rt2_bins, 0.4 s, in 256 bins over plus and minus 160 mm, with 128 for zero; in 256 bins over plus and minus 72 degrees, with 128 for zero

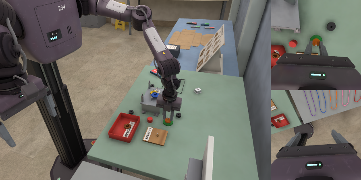R 417 -359 360, 0 0 -100, 0 -100 0, 110. L 576 160 35, 0 0 -100, 98 21 0, 24. Base. Camera 845 -512 711, -46 68 -58, 85 53 -5

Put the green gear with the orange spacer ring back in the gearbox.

0 128 128 128 128 128 128 0 128 128 128 128 128 128 255 128 128 128
